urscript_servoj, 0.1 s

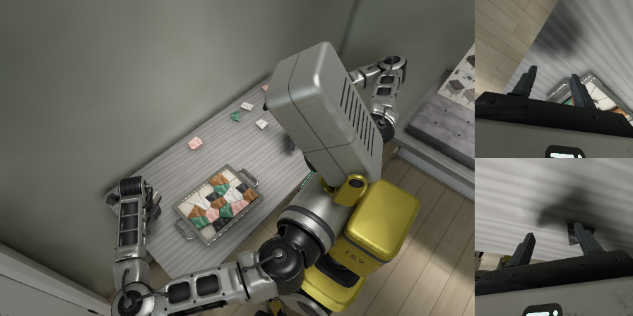R joints 99 82 -119 135 77 -75 36, 289 -302 856, 0 1 -100, 31 -95 0, 70. L joints 76 55 -82 97 -98 89 -120, 459 279 882, -1 0 -100, 32 -95 0, 59. Torso joints 389. Base. Camera 16 412 1766, 35 -46 -82, -79 -62 0
servoj([1.7342, 1.4350, -2.0769, 2.3488, 1.3405, -1.3058, 0.6239]) # right
rq_move(92) # right
servoj([1.3352, 0.9613, -1.4230, 1.6933, -1.7062, 1.5467, -2.0901]) # left
rq_move(119) # left
set_torso([0.389])
set_base([0.000, 0.000, 0.0000])

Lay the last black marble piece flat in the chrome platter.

servoj([1.7280, 1.5984, -2.0612, 2.3077, 1.3440, -1.3310, 0.4580]) # right
servoj([1.3351, 0.9608, -1.4234, 1.6925, -1.7069, 1.5469, -2.0904]) # left
